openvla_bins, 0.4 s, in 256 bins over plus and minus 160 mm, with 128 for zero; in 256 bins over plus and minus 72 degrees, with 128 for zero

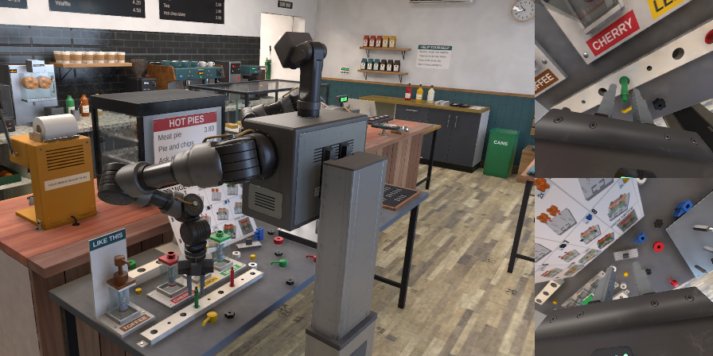R -90 25 1919, -4 96 29, 91 -8 40, 32. L -231 365 1448, -4 96 29, 98 -2 19, 27. Base. Camera 856, 3 -96 -29

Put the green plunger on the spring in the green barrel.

128 128 128 128 128 128 74 128 128 128 128 128 128 21 128 128 128
